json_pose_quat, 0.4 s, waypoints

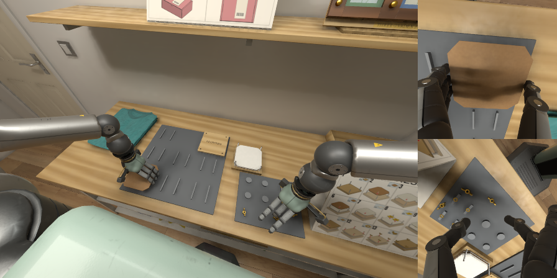R 389 -177 103, 1 -1 -100, -82 57 -1, 63, tips 0 -41 145, 23 102 129, 0 39 147, -23 101 131. L 353 441 37, 0 -1 -100, -8 100 -1, 126, tips 0 77 144, 23 -71 146, 0 -72 146, -23 -72 146. Base. Head 19 49. Camera 129 27 691, 62 21 -75, 32 -95 0
{"right": {"position": [0.389, -0.177, 0.103], "rotation": [0.000, 0.461, -0.887, 0.007], "gripper": 0.063, "thumb": [0.000, -0.041, 0.145], "index": [0.023, 0.102, 0.129], "middle": [0.000, 0.039, 0.147], "ring": [-0.023, 0.101, 0.131]}, "left": {"position": [0.353, 0.441, 0.037], "rotation": [0.001, -0.040, 0.999, -0.003], "gripper": 0.126, "thumb": [0.000, 0.077, 0.144], "index": [0.023, -0.071, 0.146], "middle": [0.000, -0.072, 0.146], "ring": [-0.023, -0.072, 0.146]}, "base": [0.000, 0.000, 0.000], "head": [0.329, 0.850]}

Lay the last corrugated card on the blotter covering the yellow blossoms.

{"right": {"rotation": [0.000, 0.461, -0.887, 0.006], "thumb": [0.000, -0.042, 0.145], "index": [0.023, 0.102, 0.130], "ring": [-0.023, 0.104, 0.128]}, "left": {"position": [0.371, 0.412, 0.082], "gripper": 0.117, "thumb": [0.000, 0.071, 0.147], "index": [0.023, -0.067, 0.147], "middle": [0.000, -0.069, 0.147], "ring": [-0.023, -0.069, 0.147]}}
